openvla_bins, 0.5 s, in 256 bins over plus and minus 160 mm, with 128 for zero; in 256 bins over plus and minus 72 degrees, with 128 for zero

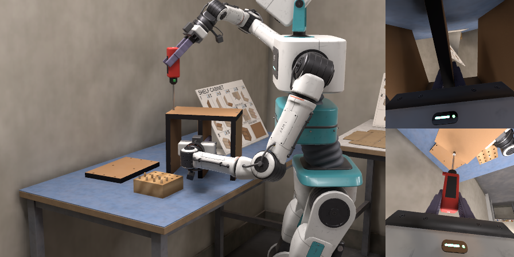R -88 -242 2075, -68 73 -2, 23 19 -95, 42. L 49 39 2129, 23 -22 95, -97 -4 22, 18. Base. Camera 605, 0 -98 -21

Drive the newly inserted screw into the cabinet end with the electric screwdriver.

128 130 129 128 128 128 64 128 128 128 128 128 128 0 128 128 128
